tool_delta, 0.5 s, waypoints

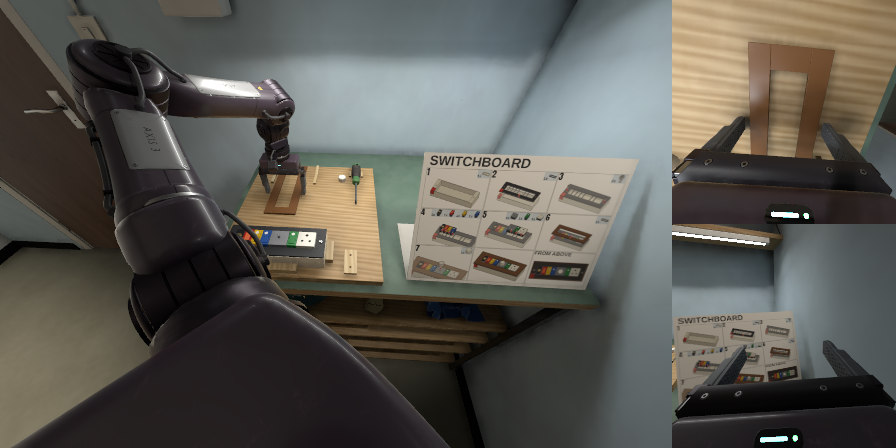R 443 219 79, 36 7 93, 93 -11 -35, 110. L -167 467 589, 0 100 0, -100 0 6, 110. Base. Head 50 47. Camera 1365, 0 73 68, 100 0 0

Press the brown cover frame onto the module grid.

R500500499500500500500 L501500505500500500460 B500500500
